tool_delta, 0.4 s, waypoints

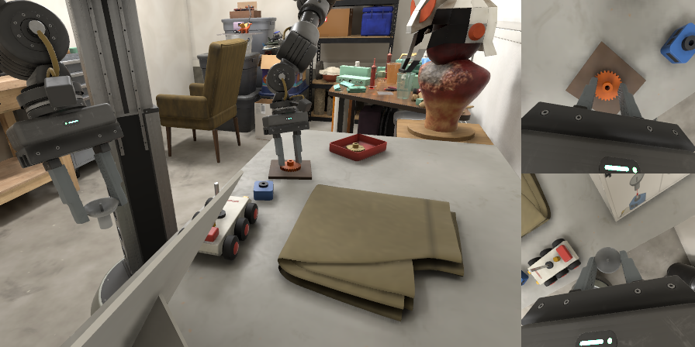R -215 213 373, 28 94 -22, -62 0 -79, 42. L 68 342 811, 10 95 -29, -94 0 -35, 38. Base. Camera 373, -1 42 91, 100 3 0

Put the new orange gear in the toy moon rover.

R500500500500500500490 L499500500500500500462 B500500500
